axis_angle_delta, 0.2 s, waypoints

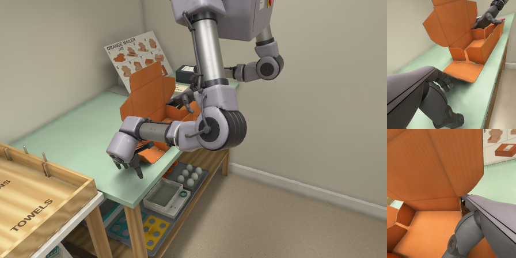R 286 -100 792, -12 78 -61, 96 -7 -28, 96, tips 15 -38 106, 29 133 104, 5 134 105, -19 133 102, -45 124 83. L 239 280 775, -11 -20 -97, -82 57 -3, 60, tips 15 -9 124, 24 -84 126, 5 -84 125, -14 -85 122, -36 -85 109. Base. Camera -287 881 1430, 37 -76 -53, -90 -44 -1

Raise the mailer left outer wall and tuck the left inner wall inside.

right position: -0.3 0.3 -0.6; rotation: 0.26 -0.97 -0.04 2.1; thumb: -1.1 1.1 0.7; index: 0.0 -0.3 0.2; middle: 0.0 0.0 0.0; ring: 0.0 0.0 0.0; little: -0.1 0.5 -0.9
left position: -0.1 -3.1 -1.2; rotation: 0.89 -0.42 0.17 0.3; gripper: 6.1; thumb: 0.0 0.1 0.0; index: 0.0 0.0 0.0; middle: 0.0 0.1 0.0; ring: -0.1 -0.1 0.0; little: 0.0 0.0 0.0
base: 0.0 0.0 0.0
